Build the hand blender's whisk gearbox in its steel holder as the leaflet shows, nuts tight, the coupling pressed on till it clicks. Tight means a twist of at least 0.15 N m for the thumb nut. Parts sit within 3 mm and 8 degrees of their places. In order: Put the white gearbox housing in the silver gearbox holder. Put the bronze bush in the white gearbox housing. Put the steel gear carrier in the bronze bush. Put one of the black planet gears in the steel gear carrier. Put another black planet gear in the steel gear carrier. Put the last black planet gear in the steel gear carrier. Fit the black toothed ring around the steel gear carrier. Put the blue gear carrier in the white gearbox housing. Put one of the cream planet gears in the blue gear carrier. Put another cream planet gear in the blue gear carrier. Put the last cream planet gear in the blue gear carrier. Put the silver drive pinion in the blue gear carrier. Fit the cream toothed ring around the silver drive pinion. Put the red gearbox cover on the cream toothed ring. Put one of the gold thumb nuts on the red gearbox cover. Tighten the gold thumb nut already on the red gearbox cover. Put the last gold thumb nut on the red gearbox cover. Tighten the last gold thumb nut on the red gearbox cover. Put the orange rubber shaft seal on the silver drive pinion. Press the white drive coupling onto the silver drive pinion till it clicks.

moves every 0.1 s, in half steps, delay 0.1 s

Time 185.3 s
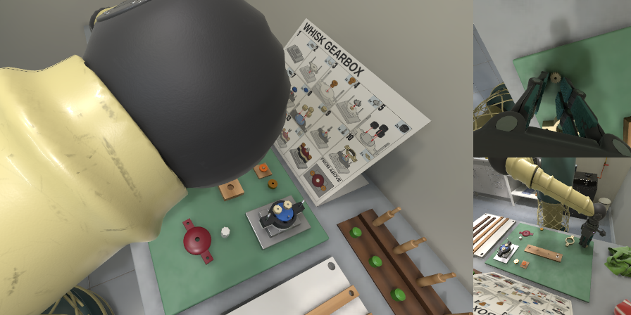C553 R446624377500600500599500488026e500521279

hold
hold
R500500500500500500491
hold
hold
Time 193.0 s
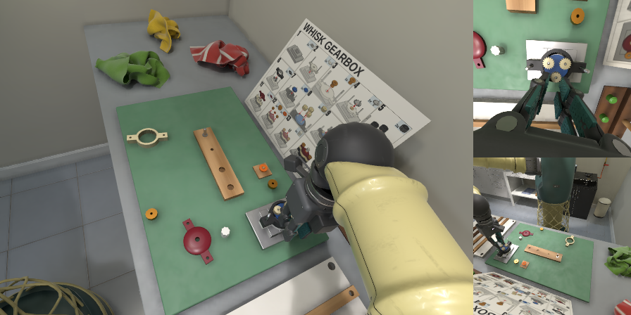C553 R545609294500600500598500519021e529525177

R496464507500500500497
R482456524
R464462544
R450478565
R443494577
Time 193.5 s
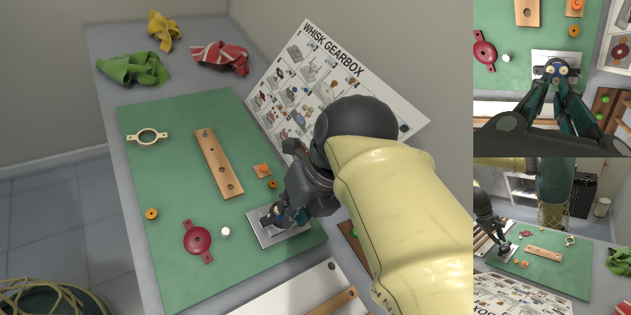C553 R542601299500600500598500519018e529521181

R440506580
R439512582e501494582
R439514579e500500581
R439516579
R438514581
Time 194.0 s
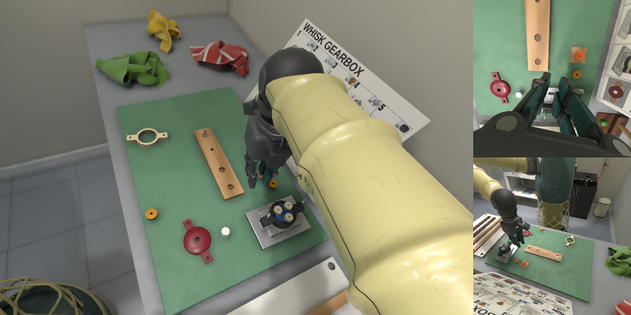C553 R525603320500600500598500519018e529518203

R439514582
R440514580
R440514578
R442514574
R447514570
